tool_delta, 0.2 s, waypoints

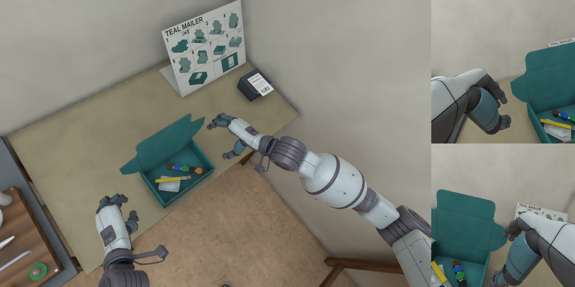R 140 755 353, -47 88 6, -47 -31 83, 96, tips 21 2 153, 30 118 154, 6 118 154. L -142 757 111, 8 89 46, 69 28 -67, 27, tips 21 -34 153, 30 -82 154, 6 -82 154. Base. Camera 950, 15 90 41, 99 -16 0

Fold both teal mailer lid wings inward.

R494520489504518504481t500511500i500491500m500489500 L510480496498517495497t500501500i500501500m500500501 B500500500
